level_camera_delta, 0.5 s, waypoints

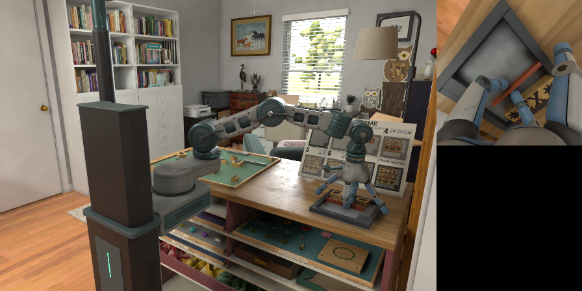R 459 476 982, 0 100 6, 64 -4 77, 15, tips 0 -17 158, 112 0 147, 0 17 158, -117 0 144. Base. Camera 500, 0 26 97, 100 1 0

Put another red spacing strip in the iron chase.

R500486498500501500501t500499500i510500491m500500500r494500494 B500500500
